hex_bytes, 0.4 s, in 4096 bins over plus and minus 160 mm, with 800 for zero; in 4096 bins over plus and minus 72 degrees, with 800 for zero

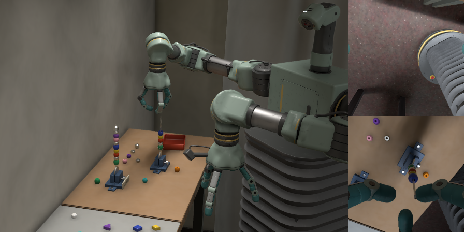R -48 628 1806, -1 100 0, 97 1 -24, 27, tips 0 -22 132, 19 10 132, -19 10 132. L 139 642 1201, 0 100 0, -51 0 86, 142, tips 0 82 147, 71 -41 147, -71 -41 147. Base. Camera 844, 1 34 94, 100 -2 0

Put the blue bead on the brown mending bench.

7F183EB3B800800800CED800800800800800800800800800800804800800800800000800800800800800800800800800800800800
